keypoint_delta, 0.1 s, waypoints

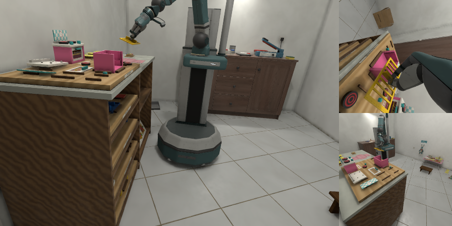R -194 40 1080, -57 82 6, -17 -5 -98, 0, tips 16 39 124, 16 55 125, 7 45 62. Base. Camera 1012, 2 39 92, 100 -6 0

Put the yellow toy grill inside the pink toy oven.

R479500472506503504505503505t501510497i502489496m500500500 B499500500
